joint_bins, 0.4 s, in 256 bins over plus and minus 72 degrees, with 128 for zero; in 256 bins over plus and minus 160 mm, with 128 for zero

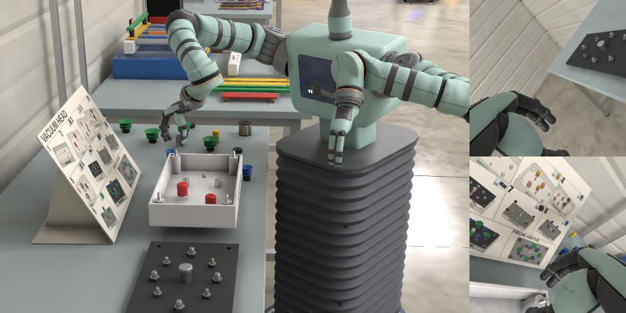R joints 111 45 -97 92 -139 133 -78, 528 -173 162, 1 0 -100, 6 -100 0, 37, tips 13 15 104, 20 64 105, 5 64 105. L joints 68 80 -38 128 109 -127 131, 472 290 218, 0 0 -100, -88 -48 0, 35, tips 13 -15 104, 20 -63 105, 5 -63 105. Torso joints 215. Base. Camera 1602 1037 750, -68 -63 -37, -68 73 0

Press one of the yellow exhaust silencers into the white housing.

124 157 125 160 126 124 138 118 128 128 128 128 128 128 128 128 128 128 128 128 128 128 128 128 112 128 128 128 128 128 128 128 128 128 128 128 128 128
